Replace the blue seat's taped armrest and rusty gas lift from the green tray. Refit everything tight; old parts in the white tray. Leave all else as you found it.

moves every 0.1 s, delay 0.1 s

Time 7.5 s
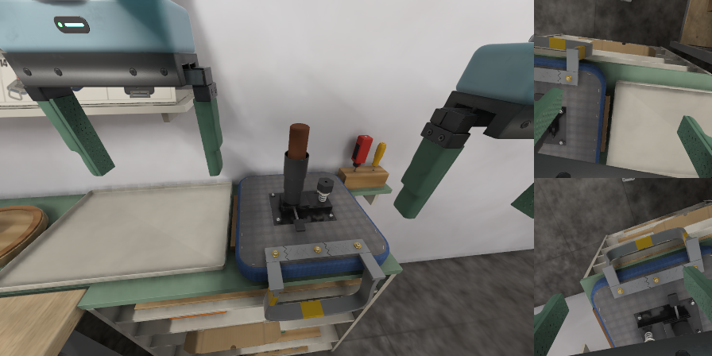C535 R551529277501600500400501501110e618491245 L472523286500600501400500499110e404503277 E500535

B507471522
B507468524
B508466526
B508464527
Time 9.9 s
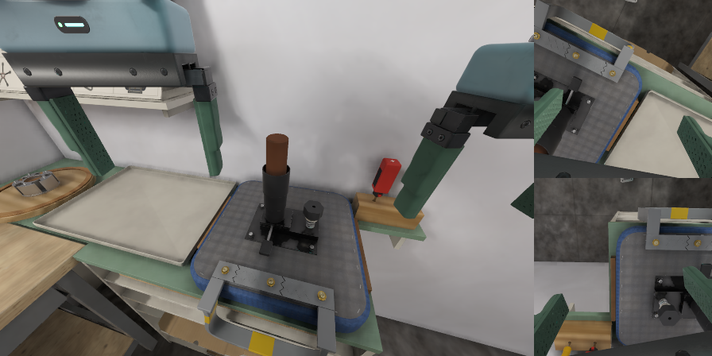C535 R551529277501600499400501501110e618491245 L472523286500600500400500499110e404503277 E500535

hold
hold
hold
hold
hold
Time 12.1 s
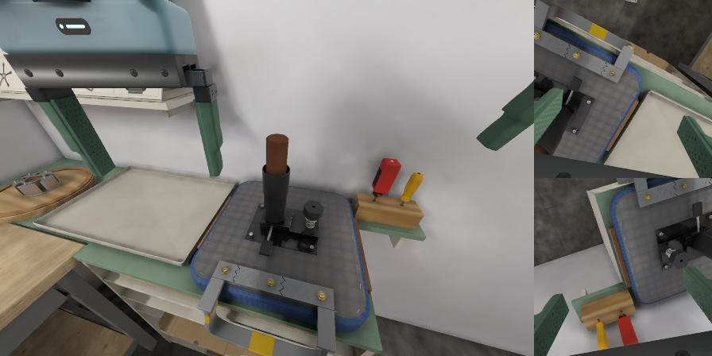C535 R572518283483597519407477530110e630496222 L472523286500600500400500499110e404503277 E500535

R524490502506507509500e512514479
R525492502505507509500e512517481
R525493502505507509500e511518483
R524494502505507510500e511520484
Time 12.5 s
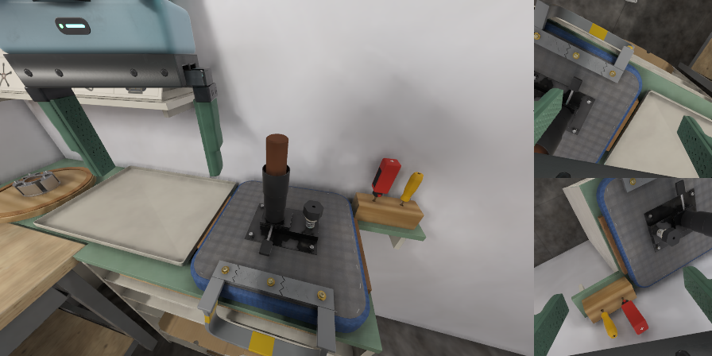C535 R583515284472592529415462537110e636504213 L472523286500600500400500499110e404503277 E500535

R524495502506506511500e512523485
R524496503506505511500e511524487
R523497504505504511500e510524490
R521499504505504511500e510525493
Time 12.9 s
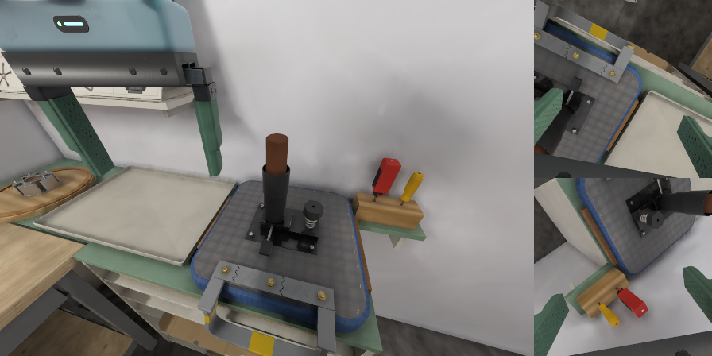C535 R593513285459583539426445539110e641514208 L472523286500600500400500499110e404503277 E500535

R519500505505503511500e510527496
R517501507505502512500e508526499
R514502509504501512500e507525502
R511502510504500511500e506523506
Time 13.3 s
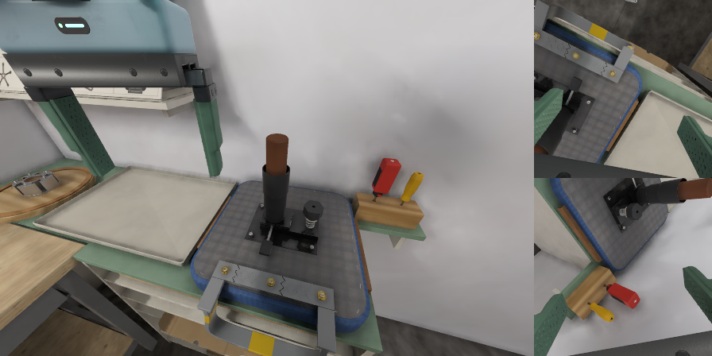C535 R600513288447571546439430537110e644526207 L472523286500600500400500499110e404503277 E500535

R508502511504499510500e506524509
R505502513504499510500e505523512
R502501515504498509500e504522515
R499502516504497508500e503519518
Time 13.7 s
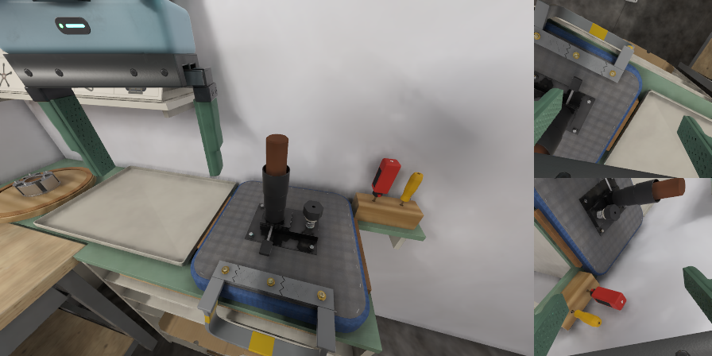C535 R602515293436560549449420531110e647536212 L472523287500600500400500499110e404503277 E500535

R495500517504496508500e502515519
R491498518504496507500e500513522
R488497518503495506500e499511524
R485497518503495504500e498506524 Le499498498
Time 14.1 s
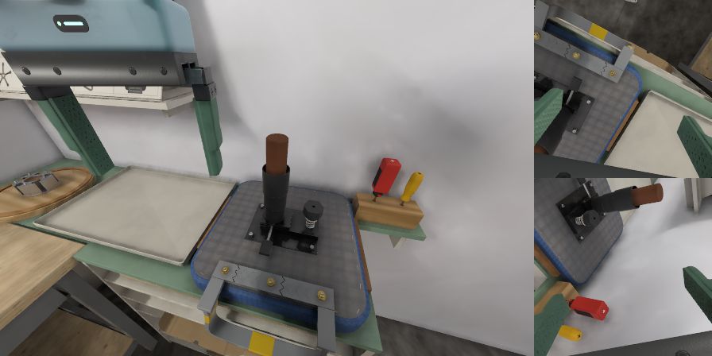C535 R598514301427550547456413523110e647542222 L472523287500600501400500499110e404503277 E500535

R483498519502494502500e498502525
R480503519500493499500e496500529
R480512519497493496500e494496526 Le500502501
R482522517495493492500e495494523
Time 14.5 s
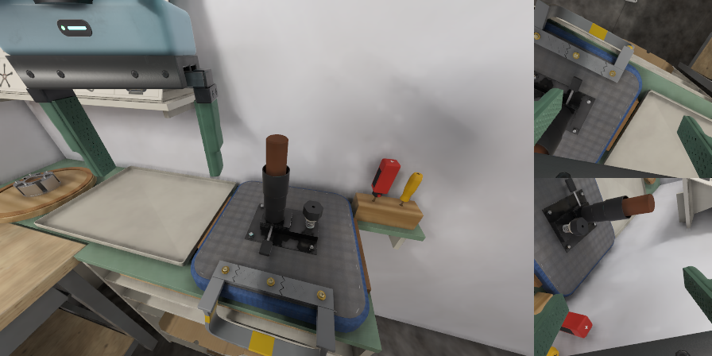C535 R590516309423551539453414520110e645542233 L472523287500600501400500499110e403503277 E500535

R483524514494493490500e493494525
R483523512494493489500e493491523
R484522511494494488500e492488522
R486519510494494488500e492487520
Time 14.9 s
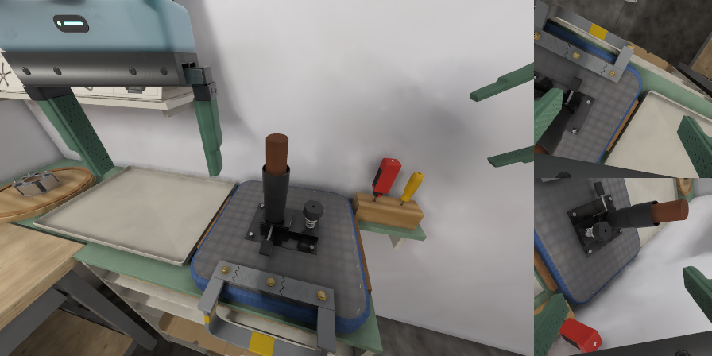C535 R583526314430566526437425521110e641538243 L472523286500600501400500499110e404503277 E500535

R488519508494495487500e491486518
R490517507495495487500e491485516 Le499498498
R492515506496496487500e490483514
R494514505495497486500e490484513
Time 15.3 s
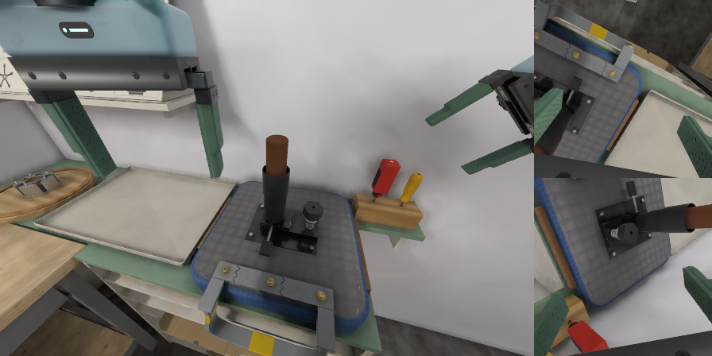C535 R579533318442580515423440521110e637532250 L472523287500600500400500499110e403502276 E500535

R496510504496497486500e490481511 Le502501502
R499510504496497487500e490483510
R501509503496498487500e490483509
R503506502497499487500e491483506
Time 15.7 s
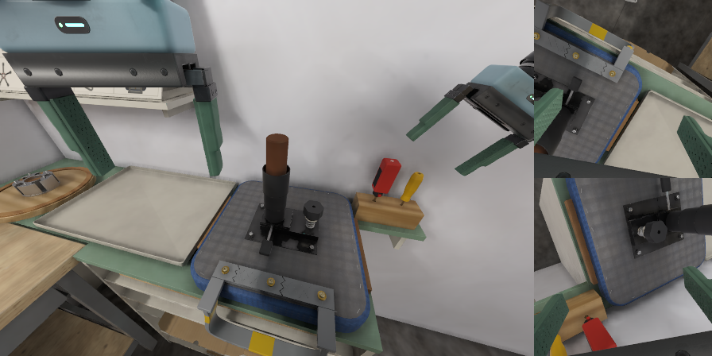C535 R578537319459591508411459521110e633524255 L472523286500600500400500499110e404503277 E500535

R504504501498499488500e491482505
R506504501498500488500e492484503
R507502501498500489500e492483502
R507501501497500489500e491483502
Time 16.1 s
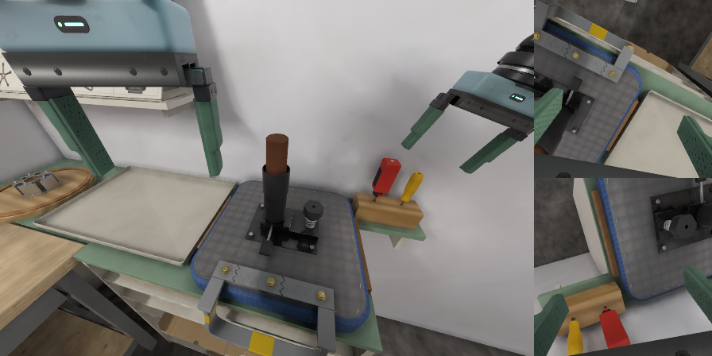C535 R581539320476597504405476522110e630517256 L472523286500600500400500499110e404503277 E500535

R507500500498500490500e492486502
R508500500498501491500e494489500
R508498500499501492500e494488500
R507498500499501493500e495489499
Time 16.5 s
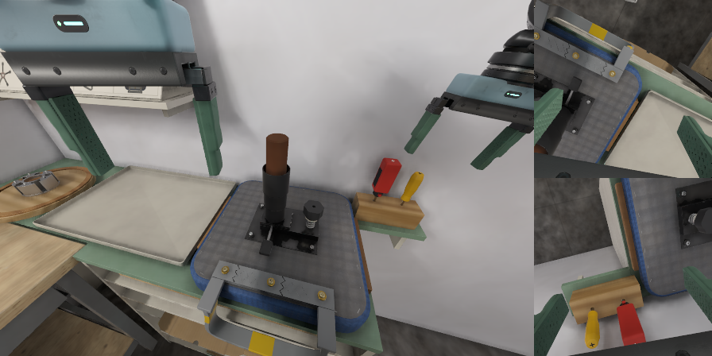C535 R584538320490599502403489523110e627511256 L472523286500600501400500499110e404503277 E500535

R506499499499501494500e495491500
R506499499499501495500e496493500
R505498499499501496500e497495500
R503498500499501496500e497495500
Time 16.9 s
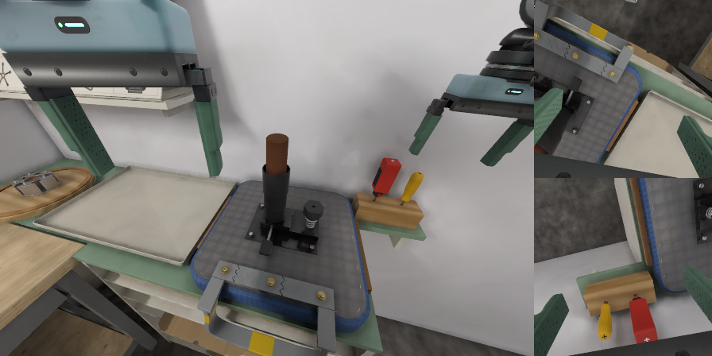C535 R587538319497600500403497525110e625508256 L472523286500600501400500499110e404503277 E500535

R502499500
R501499500500500499500
hold
hold
hold
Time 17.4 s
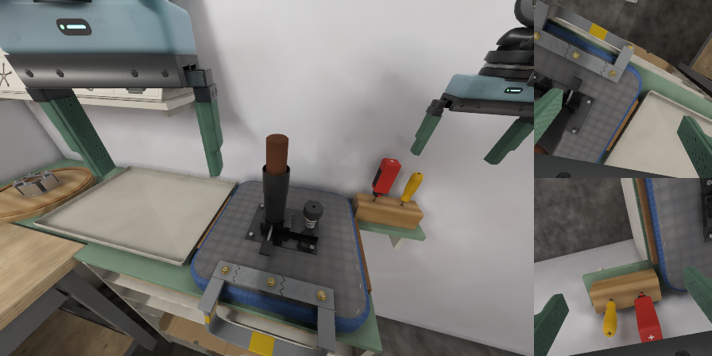C535 R587537320500600500403500525110e624507256 L472523287500600500400500499110e404503277 E500535

hold
L502501502501501499500
L504502504502501498500
L505502507502502496500
L507503509503503495500e496502499
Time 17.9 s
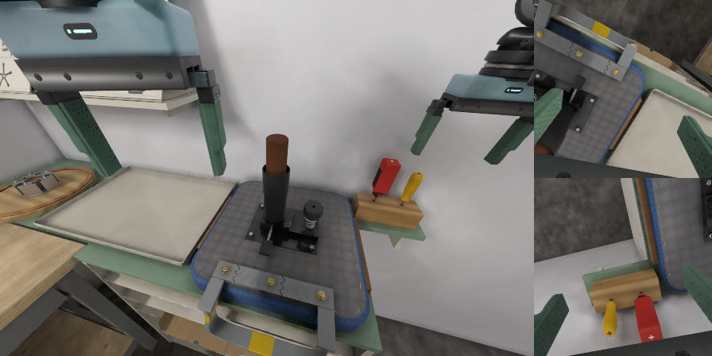C535 R587537320500600500403500525110e624508256 L473523288503600503400503501110e403504277 E500535

L509504511504504494500e496501498
L510503513506505494500e496502499
L511503516508505493500e495504500
L513503519509506491500e494505500
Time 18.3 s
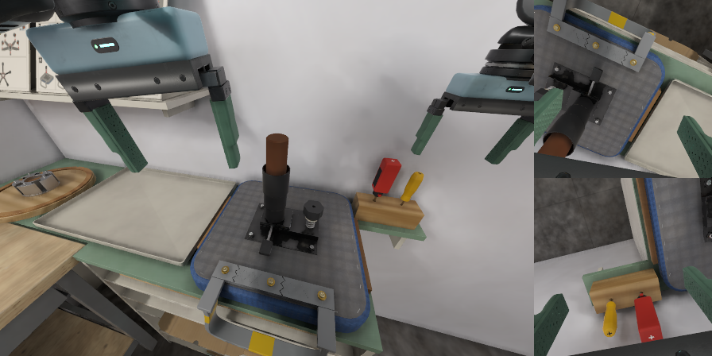C535 R587537319500600500403500525110e624507256 L478525294513599511401512509110e402504277 E500535

L514503522510508491500e495506501
L515501524511509491500e495505500
L515500526513509491500e494504499
L515498527516510490500e493507500
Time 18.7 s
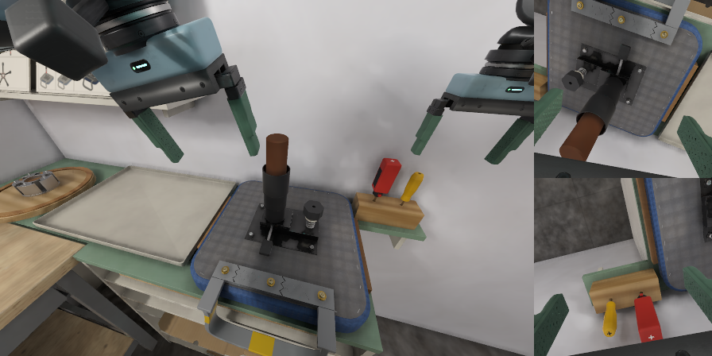C535 R587537319500600500403500525110e624507256 L484525304528593524406522524110e400506277 E500535

L515496529518512490500e492508500
L515494530519513491500e492508500
L515491531522513492500e492507499
L514489530525514493500e491509499
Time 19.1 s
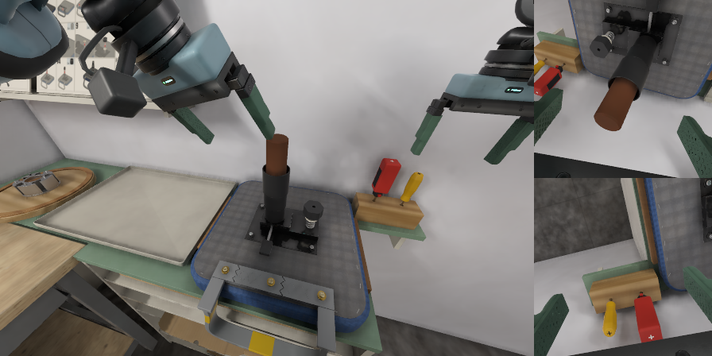C535 R587537320500600500403500525110e624507256 L491523317546579542415524548110e397510277 E500535

L513486529527515494500e491508498
L512483527529515495500e490509498
L511481524531516497500e491510499
L510479521533516498500e492510499
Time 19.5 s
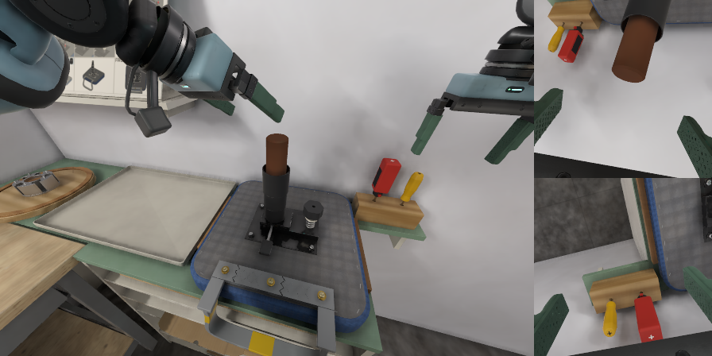C535 R587537319500600500403500525110e624507256 L496516329562554557431502572110e393514277 E500535

L509478517534516499500e491510498
L508478511536516501500e490510497
L507477505539515502500e491509497
L507478499540515503500e489512497
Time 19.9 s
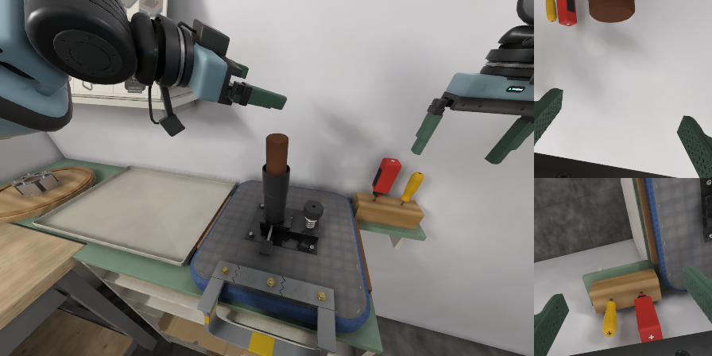C535 R587537319500600500403500525110e624507256 L500506334576522562449460576110e389518275 E500535

L505476494543514505500e491510497
L503475490548513508500e491508496
L500470486555511511500e493503495
L498472483558508513500e492502494
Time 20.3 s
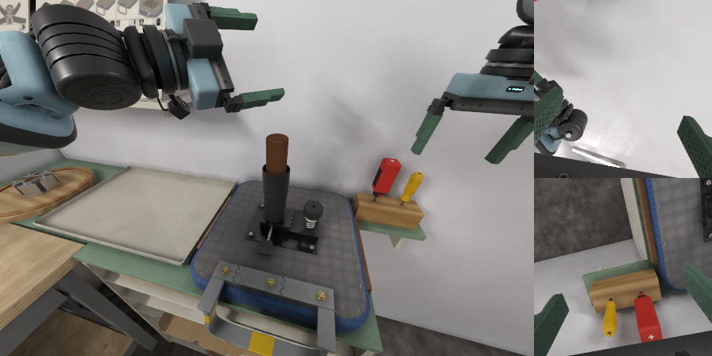C535 R587537319500600500403500525110e624507256 L501495330586491550470412536110e385521274 E500535

L497477479559506514500
L498485475560506516500
L498495472559506517500
L497504470559507517500
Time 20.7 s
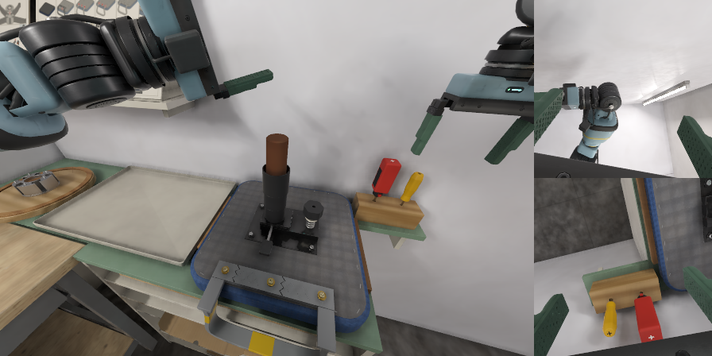C535 R587537319500600500403500525110e624507256 L500488319594478526492412452110e382520270 E500535

L496515471557508518500e494498493
L494524474556508518500e494496492
L492531476554510518500e493498492
L489539480552512519500e495499494
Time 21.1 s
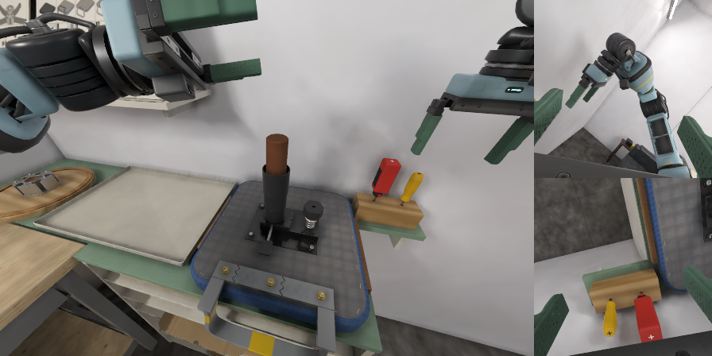C535 R587537320500600500403500525110e624507256 L497498308600494500499477403110e379520268 E500535

L484543485549513520500e495499494
L479546490547514521500e495499494
L475548495544516521500e496499495
L471549499540517522500e496498494
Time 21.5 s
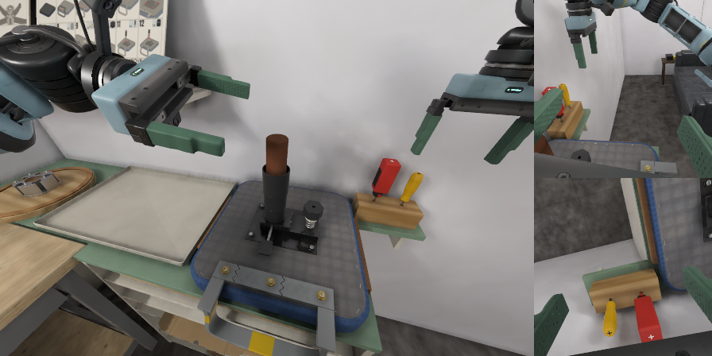C535 R587537320500600500403500525110e625508256 L489517303595529488476543413110e377520265 E500535

L466548502536518522500e496498494
L463545505532518522500e496498494
L459541507529518522500e497498495
L457538509525518523500e497498495
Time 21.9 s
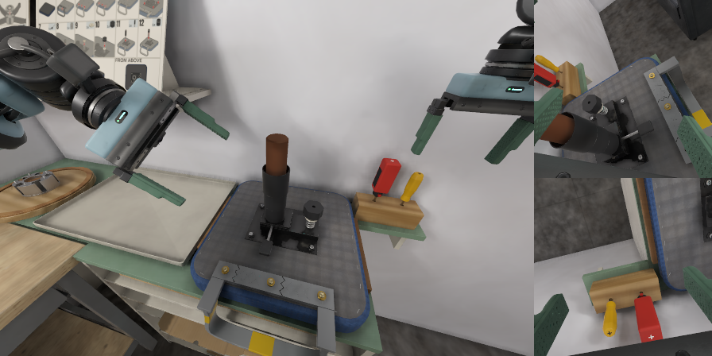C535 R587537319500600500403500525110e624507256 L473537305576564488439563452110e375519262 E500535

L456533509522518523500
L455528509518517522500
L455523509515516521500
L456520509512515520500
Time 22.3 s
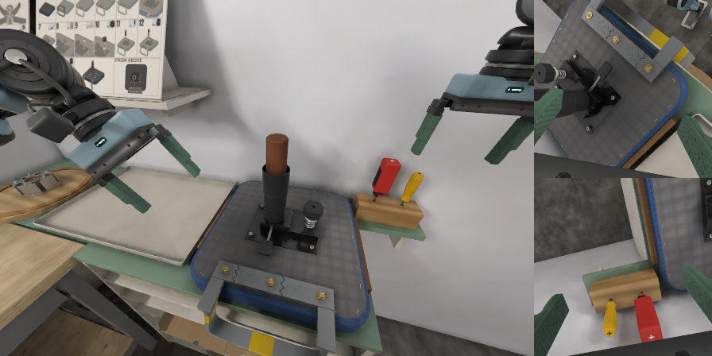C535 R587537319500600500403500525110e624507256 L453550309548587494413548488110e373520260 E500535

L458516508509514519500
L461512507507513518500e499497497
L465509505506511516500e499496496
L468506504504510514500
